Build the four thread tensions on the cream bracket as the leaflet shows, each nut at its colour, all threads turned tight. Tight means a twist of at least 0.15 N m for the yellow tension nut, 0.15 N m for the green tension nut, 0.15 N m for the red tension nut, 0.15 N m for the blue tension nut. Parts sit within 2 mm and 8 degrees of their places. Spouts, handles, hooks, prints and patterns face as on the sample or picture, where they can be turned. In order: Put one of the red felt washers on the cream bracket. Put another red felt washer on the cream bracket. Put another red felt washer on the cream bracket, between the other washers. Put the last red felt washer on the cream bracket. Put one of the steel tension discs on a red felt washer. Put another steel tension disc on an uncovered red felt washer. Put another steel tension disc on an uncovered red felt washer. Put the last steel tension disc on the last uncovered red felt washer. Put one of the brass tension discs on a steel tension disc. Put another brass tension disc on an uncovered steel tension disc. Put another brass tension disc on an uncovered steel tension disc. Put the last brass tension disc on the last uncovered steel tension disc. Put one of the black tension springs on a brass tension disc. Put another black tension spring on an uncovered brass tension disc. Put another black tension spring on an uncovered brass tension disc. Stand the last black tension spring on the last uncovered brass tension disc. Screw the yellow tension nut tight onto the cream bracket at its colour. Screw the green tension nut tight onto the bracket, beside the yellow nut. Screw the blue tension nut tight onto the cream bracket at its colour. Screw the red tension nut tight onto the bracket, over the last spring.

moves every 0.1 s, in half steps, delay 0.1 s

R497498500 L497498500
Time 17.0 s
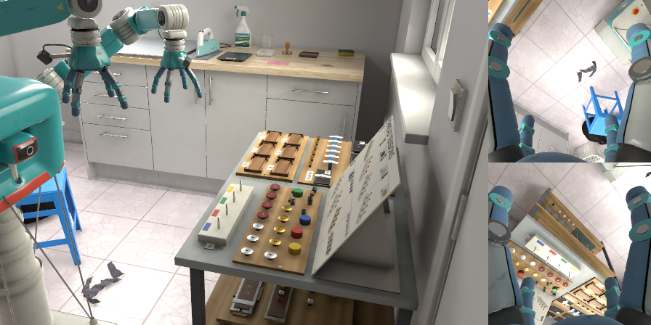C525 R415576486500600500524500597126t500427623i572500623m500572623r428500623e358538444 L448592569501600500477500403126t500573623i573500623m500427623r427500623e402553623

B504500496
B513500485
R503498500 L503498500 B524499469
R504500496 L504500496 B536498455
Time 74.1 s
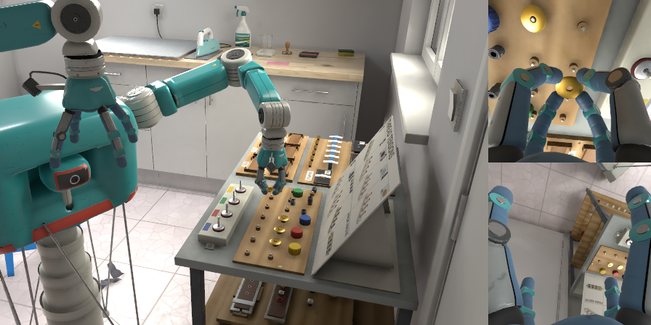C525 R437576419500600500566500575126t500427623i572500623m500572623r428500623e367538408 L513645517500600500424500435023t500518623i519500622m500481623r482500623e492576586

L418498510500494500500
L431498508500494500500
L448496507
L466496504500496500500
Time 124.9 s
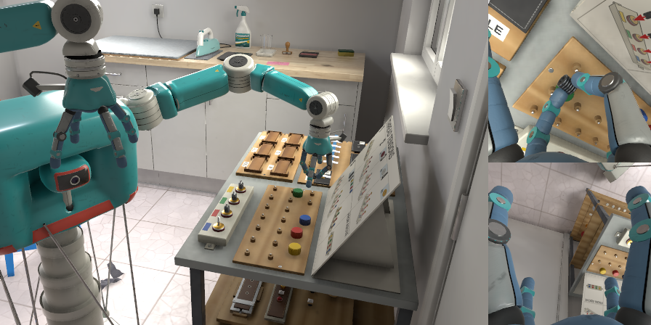C525 R437576419500600500566500575126t500427623i572500623m500572623r428500623e367539409 L549643540498600498594501466010t500512623i587500615m500488623r408500613e493580585

L422486437494512503500
L419496432496514504500
L419498432496512504500
L417498433494512503500
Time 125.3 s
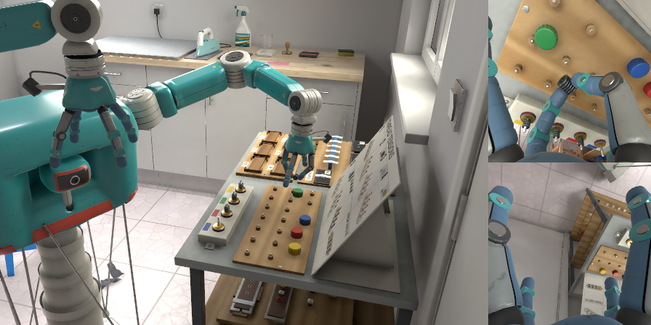C525 R437576419500600500566500575126t500427623i572500623m500572623r428500623e367539409 L532640526495600495590502457010t500512623i586500616m500488623r409500613e492579586

L417498433494512503500
L419498432494512503500e510490474
L419496432494512503500
L419496432494514503500
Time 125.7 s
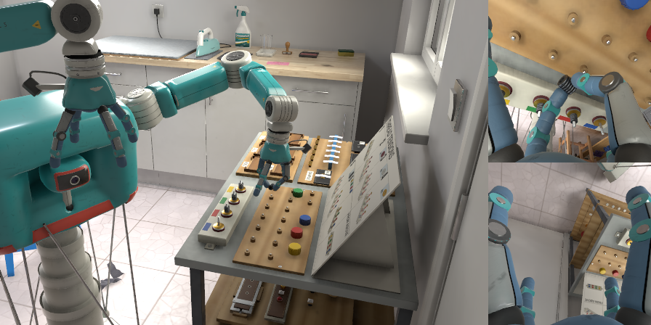C525 R437576419500600500566500575126t500427623i572500623m500572623r428500623e367538409 L515641511493599492586502449010t500512623i586500616m500488623r409500613e494577581

L419498435494512503500
L420498433494512503500
L420498433494512503500
L426496438494512503500e513492444
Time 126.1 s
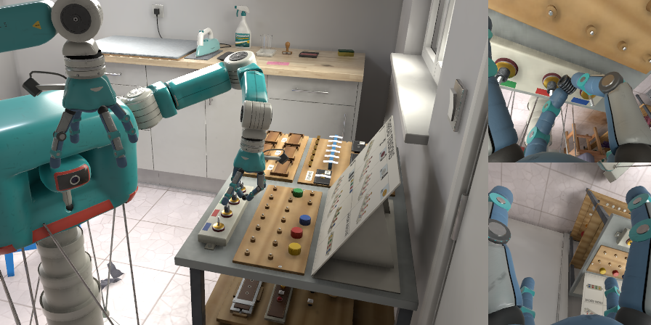C525 R437576419500600500566500575126t500427623i572500623m500572623r428500623e367538409 L497641496490599489581502441010t500512623i586500616m500488623r409500613e498577571

L435496447494512503500e509490449
L451498461496512502500
L468498476496512502500
L484496488496508502500
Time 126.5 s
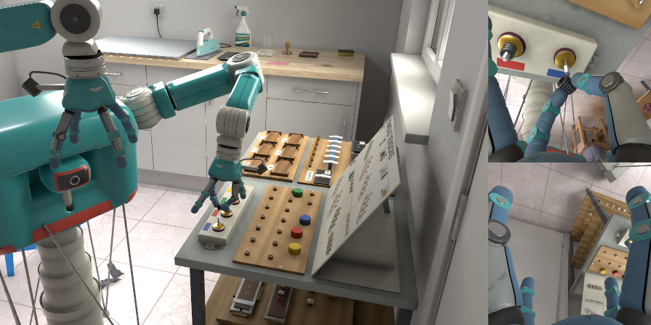C525 R437576419500600500566500575126t500427623i572500623m500572623r428500623e367539409 L484641485487598487575501434010t500512623i586500616m500488623r409500613e499575562

hold
L499498501
hold
L499500501
L499508501t500498499m500506497
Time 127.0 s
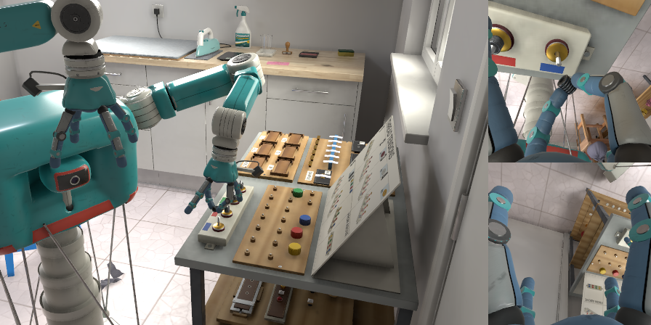C525 R437576419500600500566500575126t500427623i572500623m500572623r428500623e367539409 L483641484486598486573500432010t500512623i586500616m500488623r409500613e499576562

L499518501
L500520503
L499516501
L499510501
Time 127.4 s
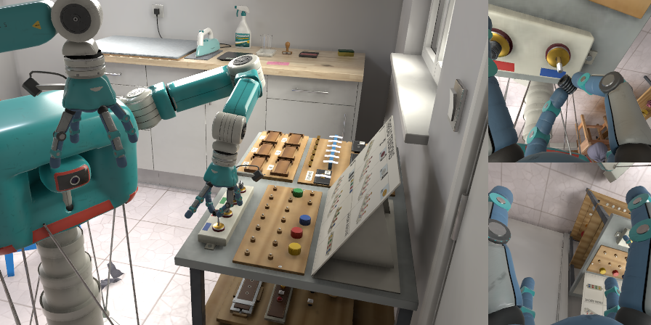C525 R437576419500600500566500575126t500427623i572500623m500572623r428500623e367539409 L483645484486598486573500432010t500512623i586500616m500489622r409500613e500577561

L499506501
L499504499
L499506499t500497499m500504498
L499506499
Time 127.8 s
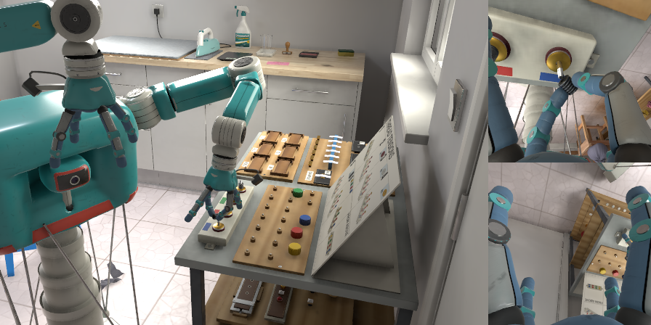C525 R437576419500600500566500575126t500427623i572500623m500572623r428500623e367539409 L483647484486598486573500432010t500513623i586500616m500489622r409500613e500578561

L497506500
L497506500
L499506501
L500506503
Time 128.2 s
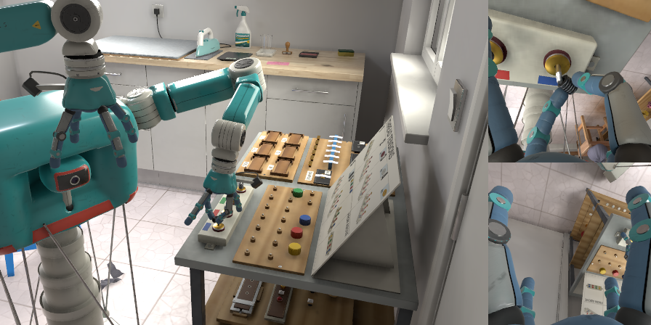C525 R437576419500600500566500575126t500427623i572500623m500572623r428500623e367539409 L483648483486598486573500432010t500513623i586500616m500489622r409500613e500579560

L502504504
L502502504
L502500504
hold
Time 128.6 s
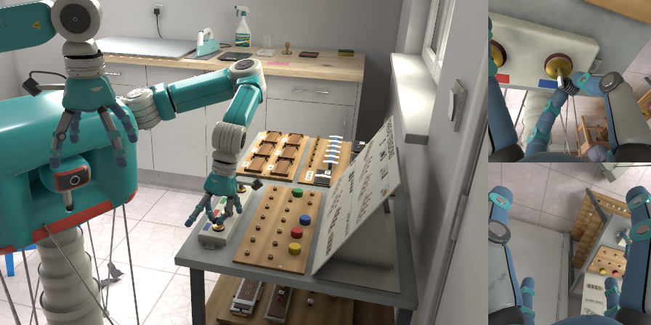C525 R437576419500600500566500575126t500427623i572500623m500572623r428500623e367539409 L483650484486598486573500432010t500513623i586500616m500489622r409500613e500580561

hold
L497496500
L496492499
L497480497
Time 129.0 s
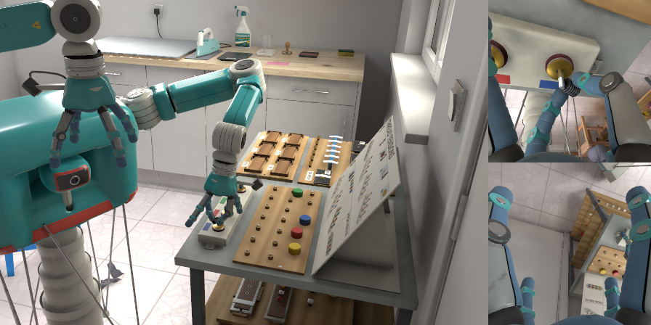C525 R437576419500600500566500575126t500427623i572500623m500572623r428500623e367539409 L483650484486598486573501432010t500513623i586500616m500489622r409500613e500579561

L500470500501500499500
L503472506508500491500
L506480508516500485500
L505488507519502482500
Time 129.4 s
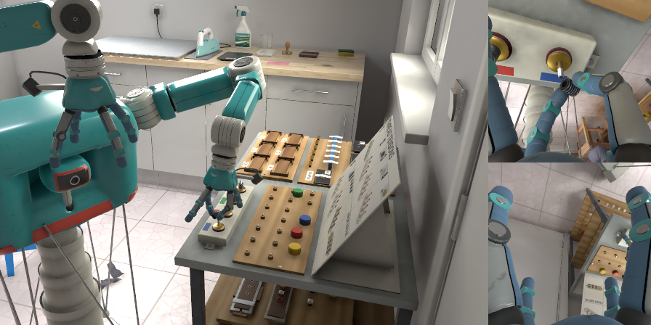C525 R437576419500600500566500575126t500427623i572500623m500572623r428500623e367539409 L484645484490599490573500432010t500513623i586500616m500489622r409500613e500576558

L505494507518502484500
L503498506509500490500
L500498503504500496500t500496498m500503499
hold
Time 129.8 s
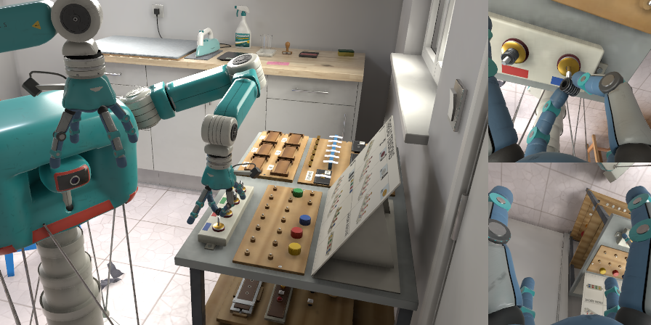C525 R437576419500600500566500575126t500427623i572500623m500572623r428500623e367539409 L485644486500600500573500432010t500513623i586500616m500489622r409500613e500575554

L497498500500500500500
L499498501
L505498510
L512502516
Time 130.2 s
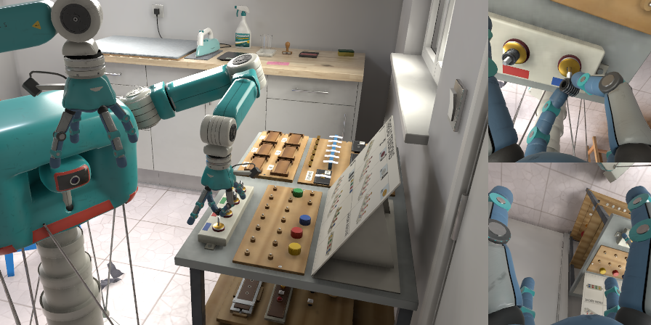C525 R437576419500600500566500575126t500427623i572500623m500572623r428500623e367539409 L485644486500600500573500432010t500512623i586500616m500488623r409500613e500575555

L511508515
L506516511
L502520504e501504499
L499520501
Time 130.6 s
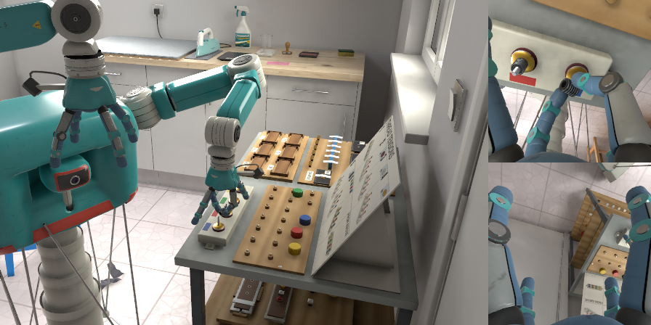C525 R437576419500600500566500575126t500427623i572500623m500572623r428500623e367539409 L487647489500600500573500432010t500512623i586500616m500488623r409500613e500576557

L497512497
L494506497
L494500495
L494498495
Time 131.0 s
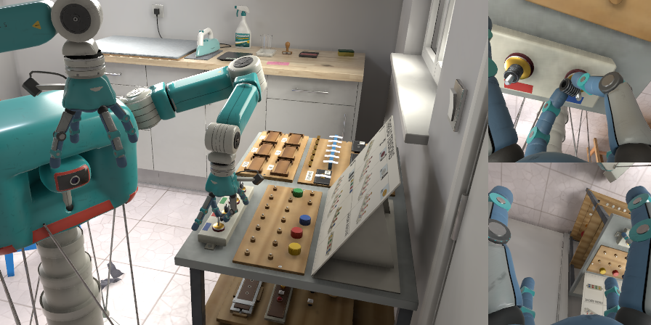C525 R437576419500600500566500575126t500427623i572500623m500572623r428500623e367539409 L487650488500600500573500432010t500512623i586500616m500488623r409500613e500577555

hold
L494496497
hold
L497498500
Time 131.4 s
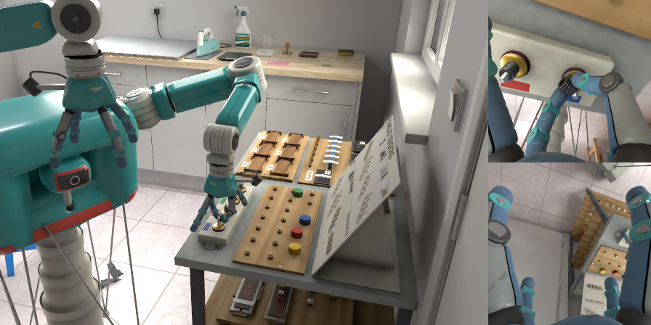C525 R437576419500600500566500575126t500427623i572500623m500572623r428500623e367539409 L486650487500600500573500432010t500512623i586500616m500488623r409500613e500577555

L500498503
L502494504
L502480504
L501470501
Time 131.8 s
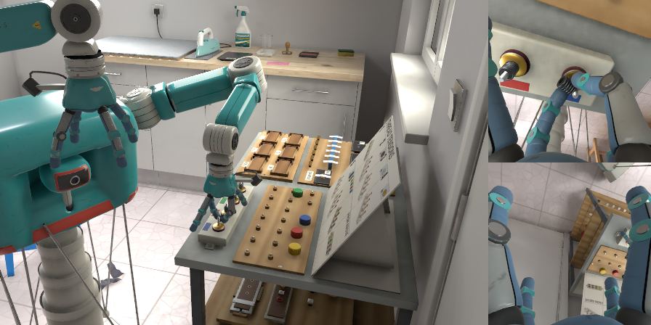C525 R437576419500600500566500575126t500427623i572500623m500572623r428500623e367539409 L486649487500600500573500432010t500512623i586500616m500488623r409500613e500576555

L496470496
L490474491
L484484485
L482494484
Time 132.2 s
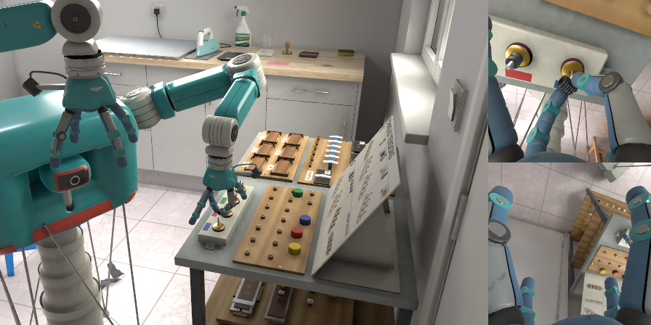C525 R437576419500600500566500575126t500427623i572500623m500572623r428500623e367539409 L485644486500600500573500432010t500512623i586500616m500488623r409500613e499574554

L488498489
Lt500497499m500505498
hold
hold
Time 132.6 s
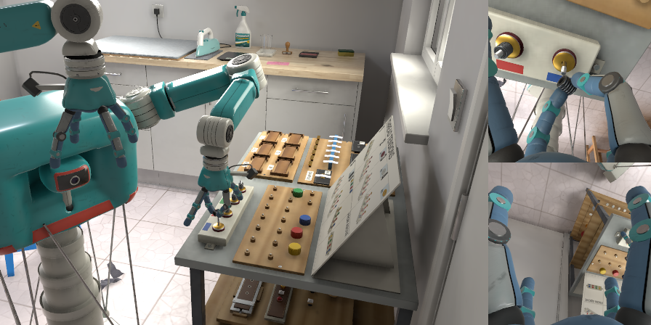C525 R437576419500600500566500575126t500427623i572500623m500572623r428500623e367539409 L483644484500600500573500432010t500512623i586500616m500488623r409500613e499574552

L499502501
L499508501
L499508501
L499506501
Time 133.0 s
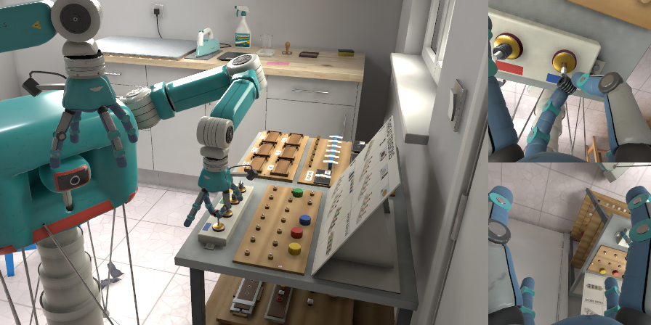C525 R437576419500600500566500575126t500427623i572500623m500572623r428500623e367539409 L483645484500600500573500432010t500512623i586500616m500488623r409500613e500575552

L497504500499500501500
L496502499496500504500
L499502499493500505500
L499502499492500506500
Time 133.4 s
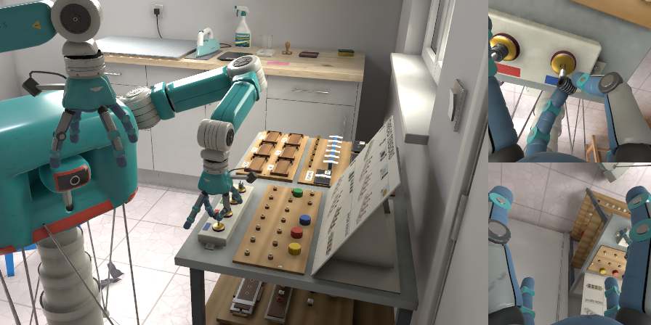C525 R437576419500600500566500575126t500427623i572500623m500572623r428500623e367539409 L483647484498600498573500432010t500512623i586500616m500488623r409500613e500576553

L499504501493500507500
L499504501493500507500
hold
hold
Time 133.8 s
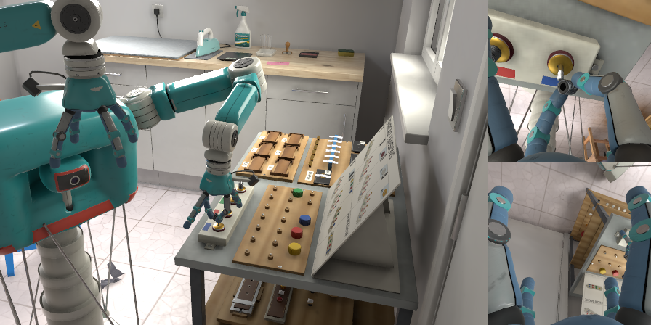C525 R437576419500600500566500575126t500427623i572500623m500572623r428500623e367539409 L483648483493600493573500432010t500512623i586500616m500488623r409500613e500578555

hold
L500502503493500505500
L502506504488500511500
L503506506488498511500
